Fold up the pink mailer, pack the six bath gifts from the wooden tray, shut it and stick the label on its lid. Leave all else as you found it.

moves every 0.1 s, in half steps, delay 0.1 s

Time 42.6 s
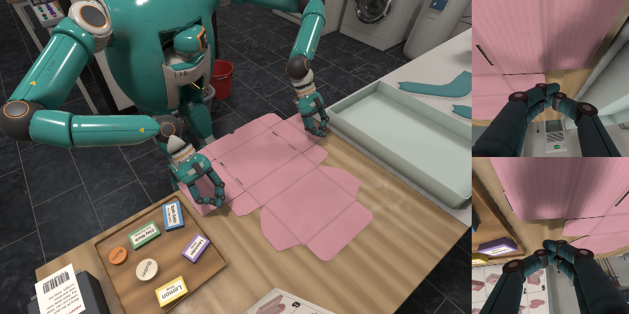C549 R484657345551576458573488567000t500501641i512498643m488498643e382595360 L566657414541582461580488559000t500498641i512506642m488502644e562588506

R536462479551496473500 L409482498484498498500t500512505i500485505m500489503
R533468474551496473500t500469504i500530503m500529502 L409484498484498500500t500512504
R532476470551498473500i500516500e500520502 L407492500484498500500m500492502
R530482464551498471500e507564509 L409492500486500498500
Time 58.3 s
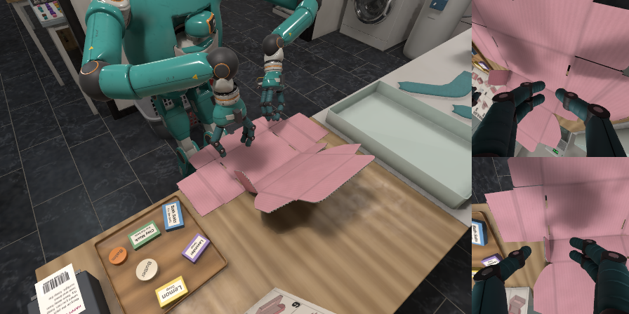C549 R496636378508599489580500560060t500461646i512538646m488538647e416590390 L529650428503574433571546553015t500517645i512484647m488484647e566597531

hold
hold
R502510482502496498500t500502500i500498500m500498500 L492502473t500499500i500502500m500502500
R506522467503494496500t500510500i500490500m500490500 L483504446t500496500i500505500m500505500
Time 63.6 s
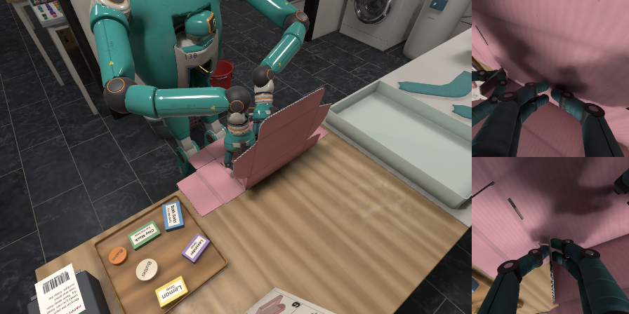C549 R500664378503598481597501524000t500491645i512507646m488507646e423605395 L521665404505573432570546554002t500509644i512490646m488491646e553609509

R503532496502508498500
R501526496502506498500
R499526496 Lt500519506
hold
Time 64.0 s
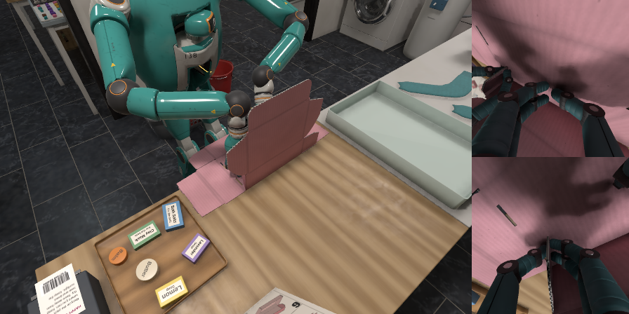C549 R501667379505598482598499517000t500490645i512505645m488506646e424607397 L521665404505573431570546554002t500510644i512490646m488491646e553609509

hold
Rt500512495i500494498m500492497 L506504503t500526505i500494500m500493500
Rt500521489i500487494m500484493 L511484505504500499500t500537503i500486500m500485500e512476498
Rt500531480i500479488m500476487 L519462508505510495500t500546499i500478500m500477500
Ri500478488m500476486 L528448515505524489500t500545494i500477500m500477500
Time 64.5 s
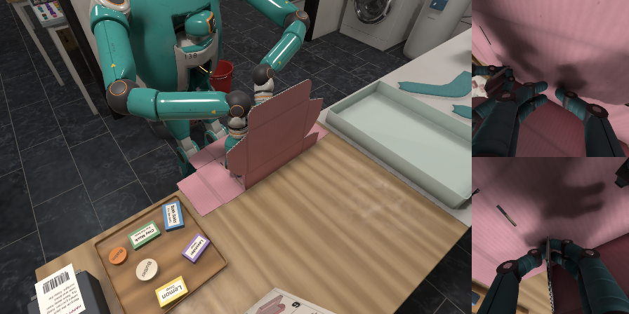C549 R501667379504598482598499517000t500491645i512505645m488506646e424607396 L521663405505573432570546554019t500521647i512486646m488486646e554607509

R499524496t500531480 L544440527506540483500t500520496
L560442543507554479500t500492499m500491500e546390544
L569454548509558479500t500480502i500496500e537396550
L575466547507554479500t500482501
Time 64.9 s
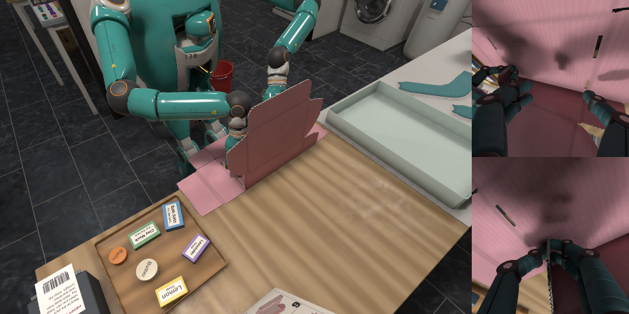C549 R501667378504598482598499517000t500491644i512505644m488505645e424607396 L528652410497576435585536538078t500560643i512465646m488465646e563589515

L574478545508552481500t500490501
L582486540508550481500
L589490531506548481500
L587498519506546481500e504528514
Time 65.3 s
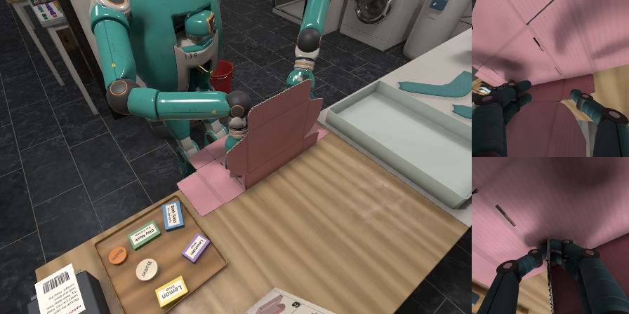C549 R501667378504598482598499517000t500491644i512505644m488505645e424607397 L546645422484582444598518497060t500540646i512462646m488463647e567578526

L568516483504536485500e491548475
L540540448505524491500
L501548433503512496500
L474546437
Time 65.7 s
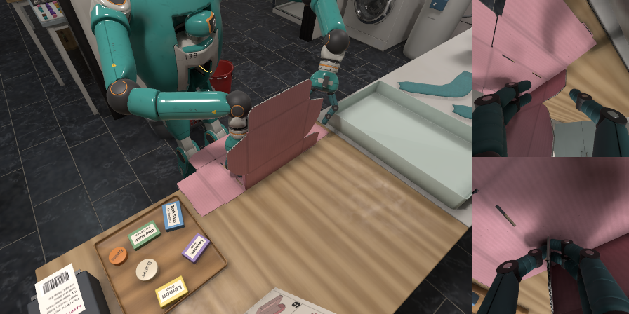C549 R501667378504598482598499517000t500491644i512505644m488505645e424607396 L560646422479585452596509473059t500539646i512462646m488463647e565586521

L463534450
L461518465500500498500
L465508496
L467506524
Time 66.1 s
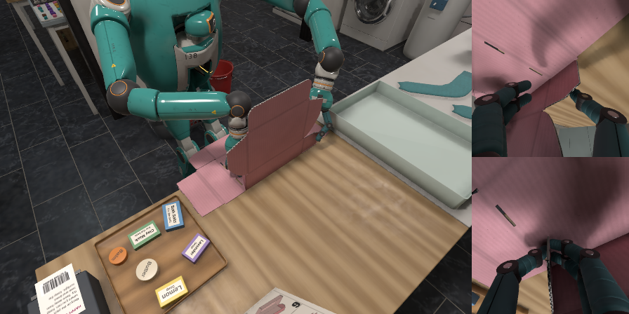C549 R501667378504598482598499517000t500491644i512505644m488505645e424607396 L554654409478586453595508470059t500539646i512462646m488463647e559591510

L463508541498506496500e523486541
L453512542495516491500e519486538
L441516530492526485500e511494523
L435518510491534481500t500497499
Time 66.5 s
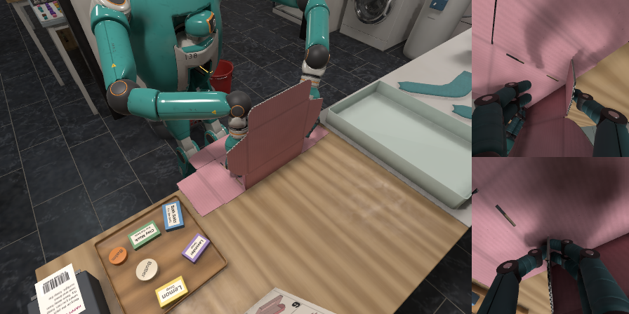C549 R501667378504598482598499517000t500491644i512505644m488505645e424607396 L545655417479586453593503464061t500541646i512462646m488463647e563589517

L436522488491540477500
L443518463489542475500t500495499
L456516443490536481500
L481510434492526485500t500496500
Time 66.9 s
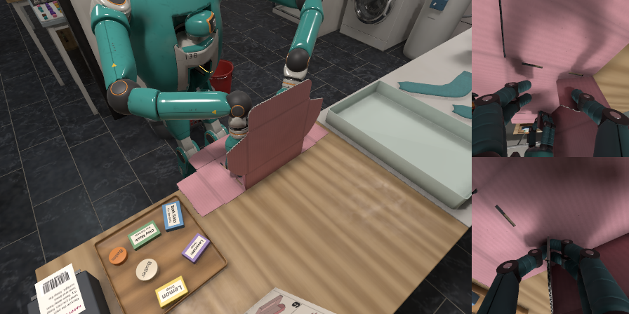C549 R501667378504598482598499517000t500491644i512505644m488505645e424607396 L532659416481585452579484441060t500540645i512462646m488463647e561590513

L499504448497514492500
L506502467500504498500
L506502483t500501500
L501500494
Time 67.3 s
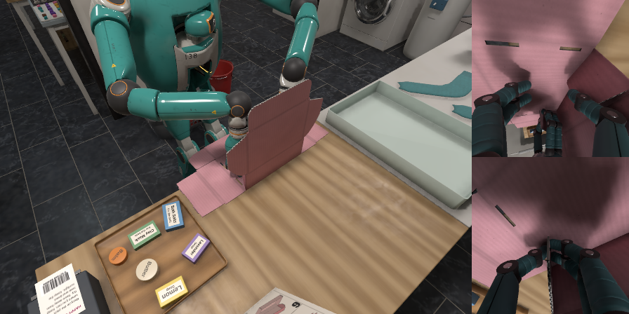C549 R501667378504598482598499517000t500491644i512505644m488505645e424607396 L529660405481585451569477432056t500536645i512462646m488463647e556592504

L500484502t500502501
R498522496 L501466508t500503501
R498516496 L498450514499494506500e519464520
R499510496 L495440523500486516500
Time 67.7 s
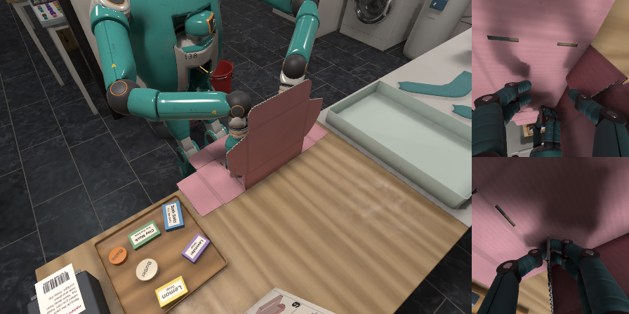C549 R501667378504598482598499517000t500491644i512505644m488505645e424607396 L529656406481585451570476432057t500537646i512462646m488463647e557590505

R499504496 L492436535499470536500t500502500
R499500494 L488440546497452559500t500501500
L485456552497442567500
L474476550497442567500
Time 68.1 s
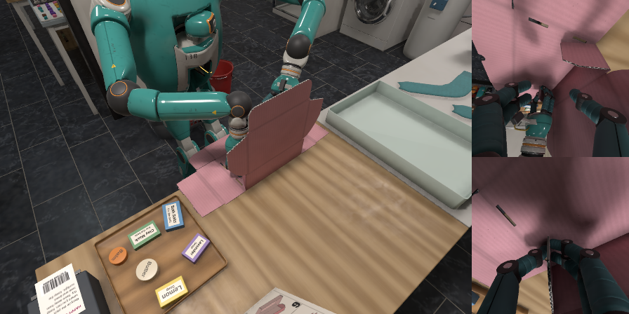C549 R501667378504598482598499517000t500492644i512505644m488505645e424607396 L527642413471578444587497451059t500539646i512462646m488463647e564585517

L455498544499446567500e513544571
L440514536498450563500e496592561
L429522529497452559500e477630555
L424526524497452557500e454648546
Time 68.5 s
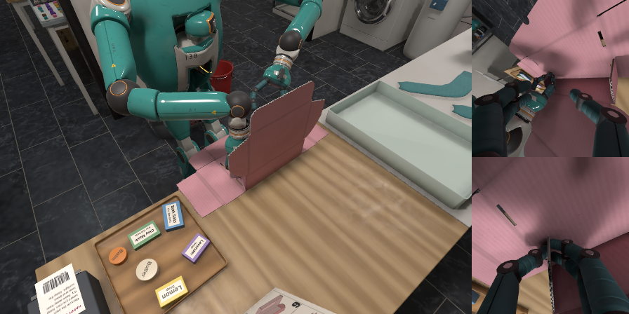C549 R501666378504598482598499517000t500492644i512505644m488505645e424607396 L520639421464562430592536485059t500539646i512462646m488463647e567596533

R500506500 L420532522497454553500e429660541
R498510502 L416542525496460547500e403662543
R498516502 L415552527497466541500
R498520500 L420558524498472531500
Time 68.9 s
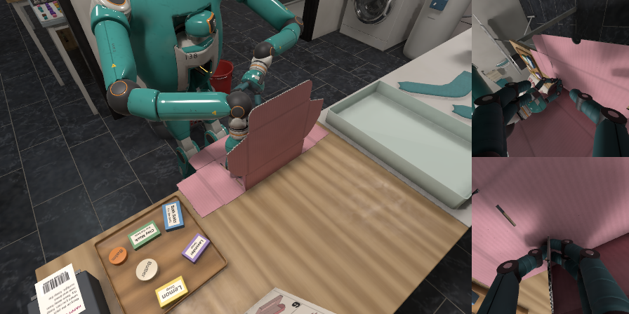C549 R501667378504598482598499517000t500492644i512505644m488505645e424607396 L500646428470544416566573515059t500539646i512462646m488463647e552630543

R498524502 L432560521499478522500
L444556517500484516500
L461542509499490510500
L482522502
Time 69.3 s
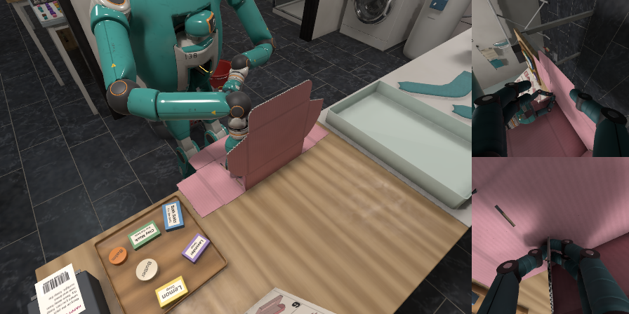C549 R501667378505598482598499517000t500492644i512505644m488505645e424607397 L485658433477538411548584524059t500539646i512462646m488463647e527651552

L496506501500500502500
hold
hold
hold
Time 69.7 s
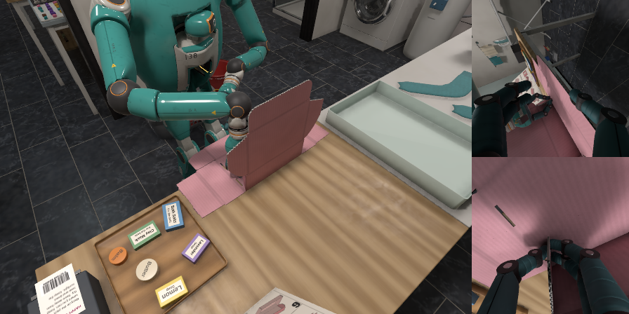C549 R501667378504598482599499517000t500492644i512505644m488505645e424607396 L482661433478537410545586524059t500539646i512462646m488463647e523653554

hold
L503498496
L505498493
hold
hold
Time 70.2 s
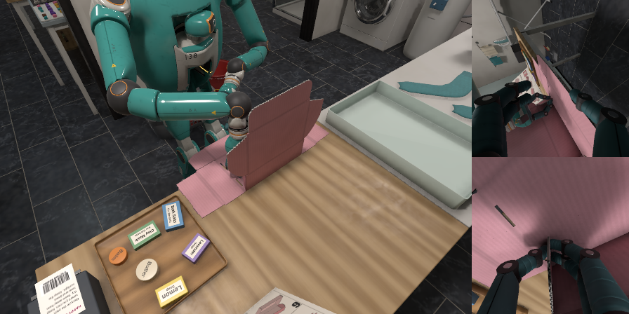C549 R501667378504598482599499517000t500492644i512505644m488505645e424607396 L483660433478538410545586524059t500539646i512462646m488463647e523653554

hold
L500516498
L500528498
L498528498
L499524496500498500500
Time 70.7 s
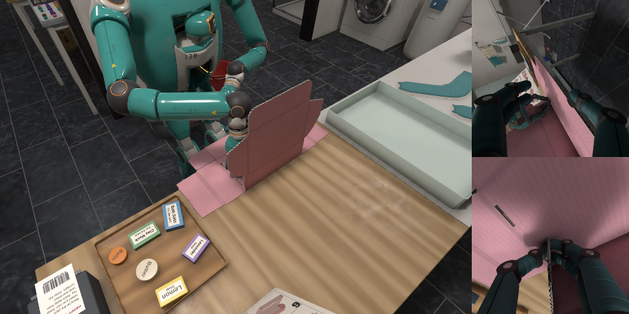C549 R501667378504598482599499517000t500492644i512505644m488505645e424607396 L483663433478538410545586524059t500539646i512462646m488463647e523654554

L502514488
L505504475
L509498457
L511498444
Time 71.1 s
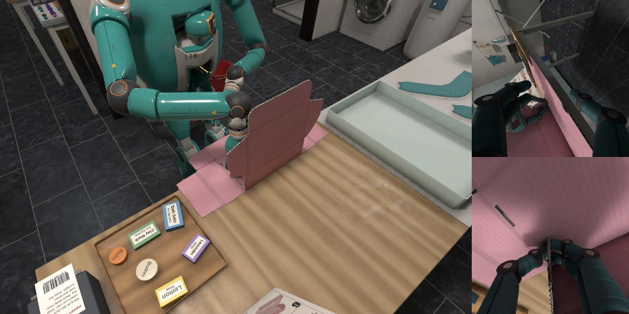C549 R501667378504598482599499517000t500492644i512505644m488505645e424607396 L483666430478537410545586525059t500539646i512462646m488463647e521654553

L508496451
L506496467
L499488480500500498500
L490476483499498496500
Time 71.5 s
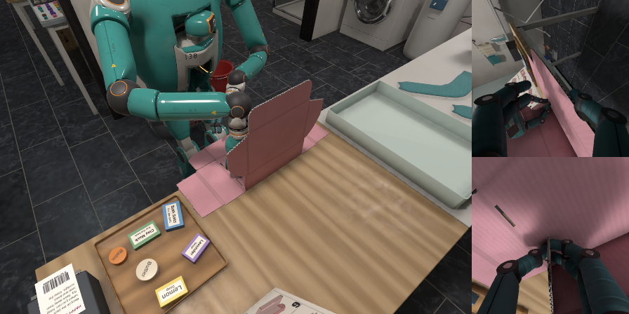C549 R501667378504598482598499517000t500492644i512505644m488505645e424607396 L484665421478537410545586525059t500539646i512462646m488463647e523653543

L479464480499496494500t500499500
L472454473501496490500
L473452463505494479500t500497499
R498524502 L476454451512490470500t500495499
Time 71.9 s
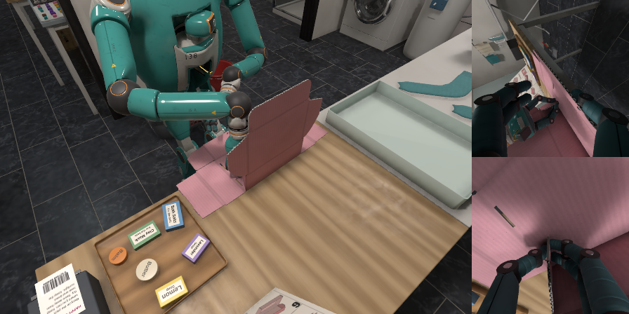C549 R501667378504598482599499517000t500492644i512504644m488505645e424607396 L480659417482539410549583526062t500542646i512462646m488463647e518654537

L487460443516490468500
L500464439518490465500t500492500
L514474436521490463500t500491500
L524488434524492465500t500490500
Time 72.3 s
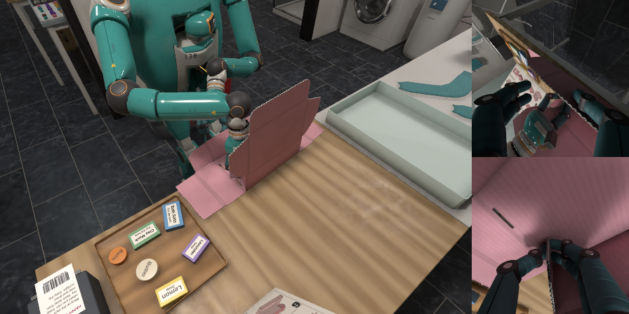C549 R501667378504598481598499517000t500492644i512504644m488505645e424607396 L478651406500551414564566539064t500544645i512462646m488463647e512650517

L530504436524494471500t500491499
L531514442523496477500
L525518458518498484500t500497500
L517518476511498491500t500500501
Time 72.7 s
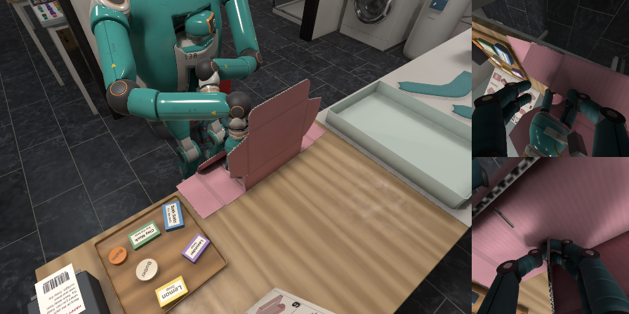C549 R501667378505598481598499517000t500492644i512505644m488505645e424607396 L483650394516564425573543552054t500534645i512462646m488463647e510638498

L510512487t500502501
L505504495502500500500t500504501
L497494508504502501500t500504500
L489484522508500501500t500505500
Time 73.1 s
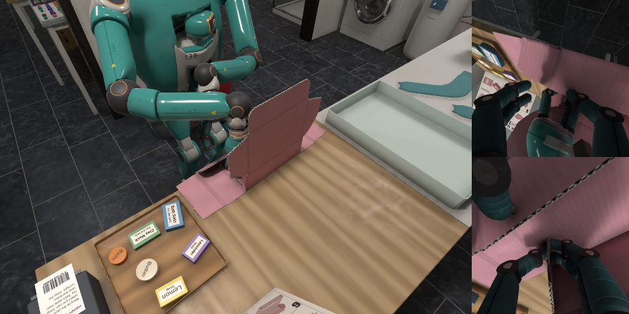C549 R501667378505598481598499517000t500492644i512505644m488505645e424607396 L484652391520567428574537555053t500533645i512462646m488463647e509636495

R498524502508498503500 L485478536526500499500t500506500
R498524500515498504500 L488474546540498501500t500506501
R498526500519500504500 L519460552538484513500t500505501
R500526500521500505500 L554450558530466526500
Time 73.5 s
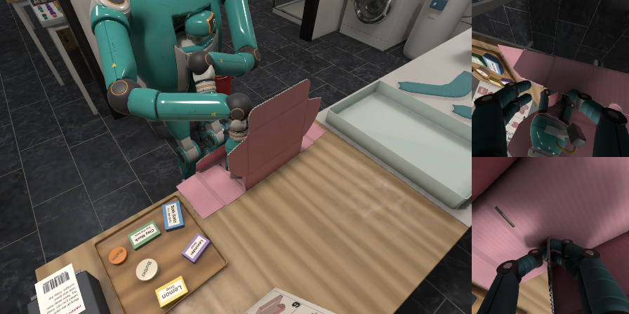C549 R501667378504599485598499518000t500492644i512505644m488505645e425607397 L482648398520576438575530560057t500537645i512462646m488463647e507632491

R500526498521500505500 L575460565522462527500t500501500
R498526498519500506500 L583476568517466522500t500499500e546500516
R496526499517500504500 L584492572512470513500t500498500e599484530
R496526499515500504500 L582500574506476503500e627472544
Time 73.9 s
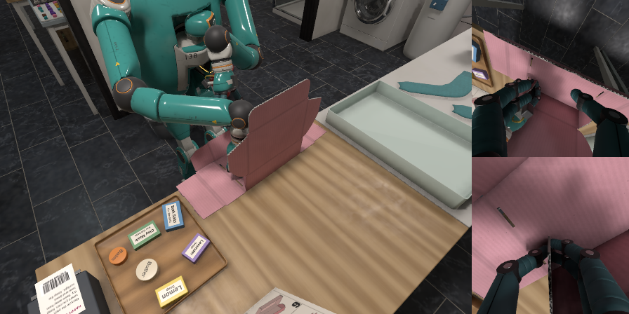C549 R502667377502600499598499518000t500492644i512506645m488505644e428606398 L495639414516590460551527582061t500541646i512462646m488463647e512631491

R496526499513500504500 L582508576504480499500e616474558
R496526499511500505500 L578514577504480501500e597482566
R496526501508500503500 L572518571504482501500e585478568
L564522562504484501500e577470567
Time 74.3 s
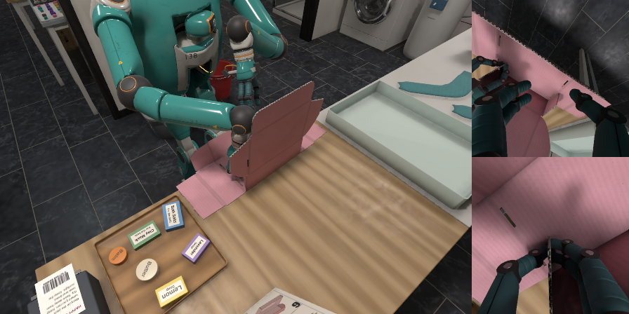C549 R502667377500600507598499518000t500492644i512506645m488505644e431605398 L513639431521591465536526590059t500539646i512462646m488463647e537626503

L549518548504488501500e559470555
L535514534504492501500e541476539
L518510516502496500500e521488520
hold
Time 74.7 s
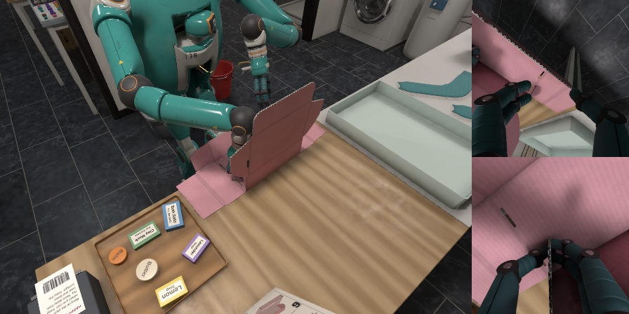C549 R502667377500600508598498518000t500492644i512506645m488505644e431605398 L524643442524592469528524593059t500539646i512462646m488463647e550620516

hold
hold
L494520497496496497500e502498504
L487540496491492493500e503500506
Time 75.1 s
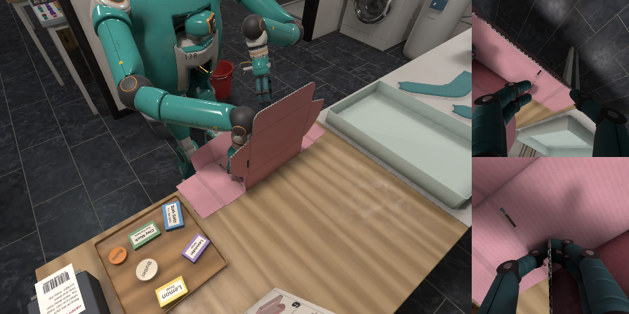C549 R502667377500600508598498518000t500492644i512506645m488505644e431605398 L524644443525592469527525593059t500539646i512462646m488463647e551620516

L497554490493494495500e499510510
L510562483e496518515
L516554480
L516538480502504498500
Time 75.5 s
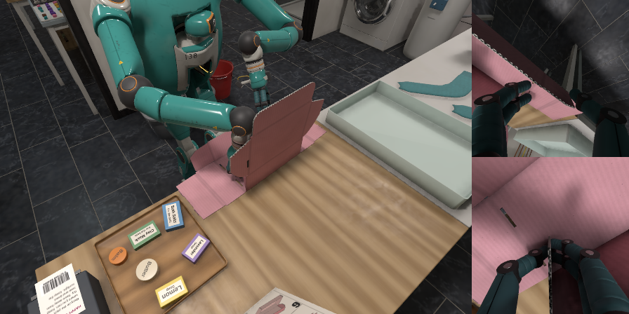C549 R502667377500600508598498518000t500492644i512506645m488505644e431605398 L524656441529589466524527593059t500539646i512462646m488463647e551622518

L510522483509526491500
L502508488514548482500
L503500490516550482500
L506496487514542484500
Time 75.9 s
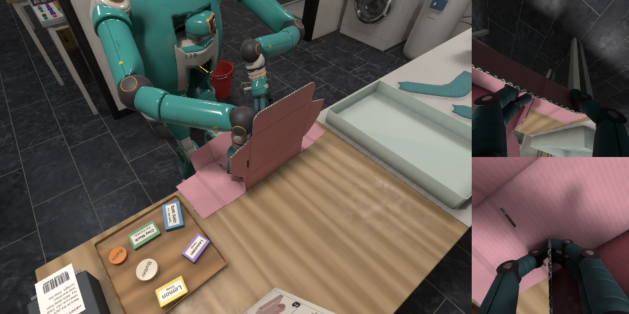C549 R502667377500600508598498518000t500492644i512506645m488505644e431605398 L526659438529589466548517586059t500539646i512462646m488463647e552620518

L506494485512538486500
L504494481512540486500
L503494477512540486500t500499499
L503492473513534490500
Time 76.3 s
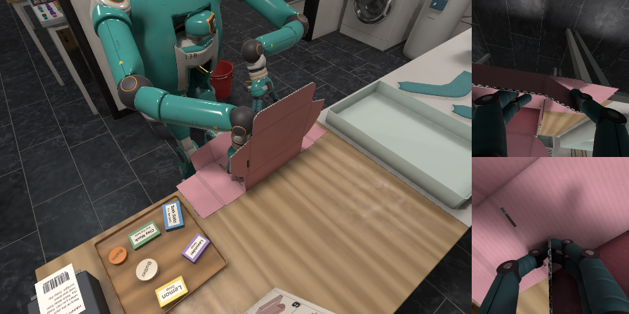C549 R502667377500600508598498518000t500492644i512506645m488505644e431605398 L527658434529589465573503568060t500539646i512462646m488463647e554613515

L501488464521518505500
L500486452527502521500
L488488441526490527500
L478494436521482525500
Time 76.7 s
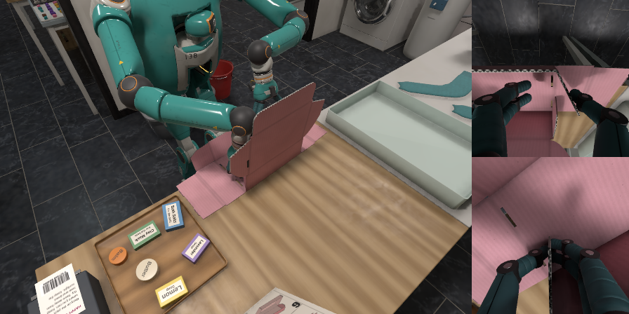C549 R502667377500600508598498518000t500492644i512506645m488505644e431605398 L526655426519596478579498561059t500539645i512462646m488463647e552607506

L464500442517476520500t500499500
L453508452512472517500
L449518466510470513500
L449524482509470511500
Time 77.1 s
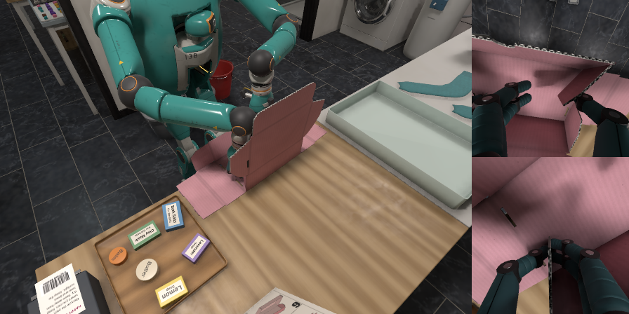C549 R502667377500600508598498518000t500492644i512506645m488505644e431605398 L517656416507599492566501575060t500539645i512462646m488463647e540605491

L461522495507476507500
L476516501503486506500t500498501
L490510501500494502500
L498502498
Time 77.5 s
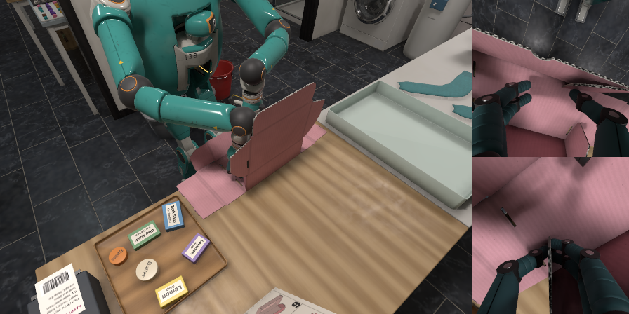C549 R502667377500600508598498518000t500492644i512506645m488505644e431605398 L509659415503600497555501584059t500539645i512462646m488463647e533607487

L503480496
L507458491
L509446491t500501500
L514442498500504498500
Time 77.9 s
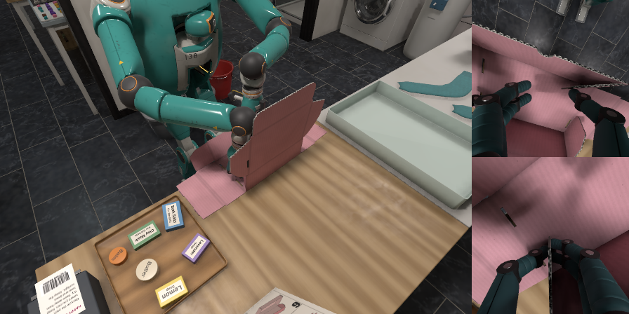C549 R502667377500600508598498518000t500492644i512506645m488505644e431605398 L510655414503600497554501584058t500537646i512462646m488463647e533605486

L536450526495516493500e546476526
L564464560490528487500
L588478589488532485500
L600488606488530485500
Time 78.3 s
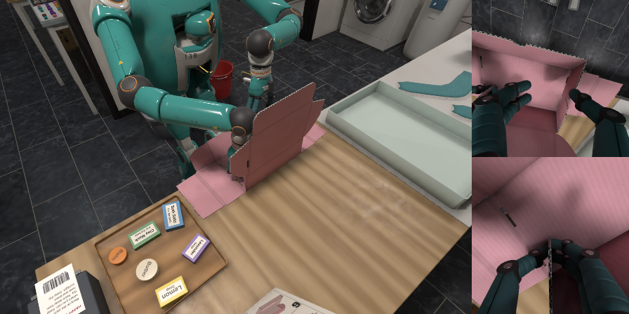C549 R502667377500600508598498518000t500492643i512506645m488505644e431605398 L520643423509599490566501575058t500538646i512462646m488463647e543601492

L591504611483522480500
L574524607477512475500
L560552603472504473500
L553574598468500472500
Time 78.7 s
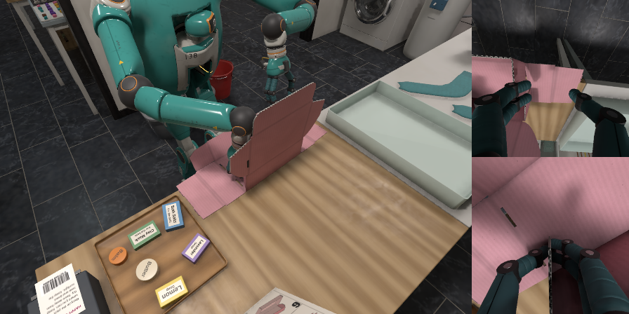C549 R502667377500600508598498518000t500492643i512506645m488505644e431605398 L539645447523593472576500565058t500538646i512462646m488463647e562603522

L548586574466500470500e496552644
L544592547466500470500e479558618
L534592532468500472500e470554593
L525588525473500475500e465552571
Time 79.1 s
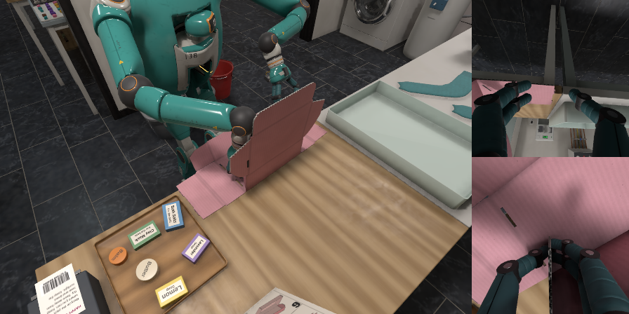C549 R502667377500600508598498518000t500492643i512506645m488505644e431605399 L549664462542576450576500565058t500538646i512462646m488463647e562614553

L518574514477500481500e468546547
L511556505484500488500
L506530499493500493500
hold
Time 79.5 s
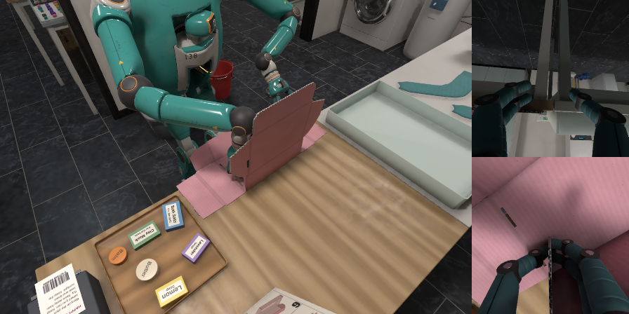C549 R502667377500600508598498518000t500492643i512506645m488505644e431605398 L553677465551562440576500565058t500538646i512462646m488463647e556623565

hold
hold
L511502489496500497500t500508499i500492500m500492500
L519504477489500491500t500514499i500487500m500487500
L528506468482500486500
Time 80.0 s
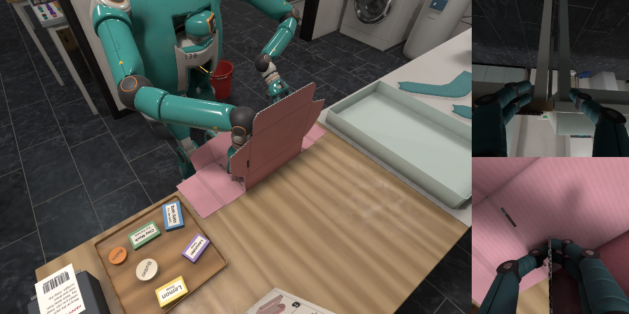C549 R502667377500600508598498518000t500492643i512506645m488505644e431605398 L554677464552560439576500565061t500539646i512461647m488461647e555624565

L532506464480500484500t500508500m500492500
L524506471486500488500
L516506480491500491500
hold
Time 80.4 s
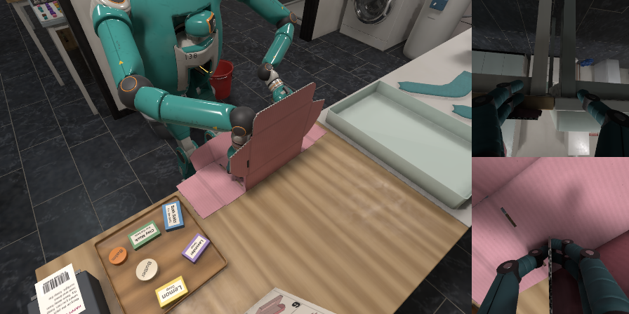C549 R502667377500600508598498518000t500492643i512506645m488505644e431605398 L559678457557546432576500564085t500552645i512450646m488450647e552629564

L504500498
L504486499498500500500
L506472501496500502500
L504460503490496513500
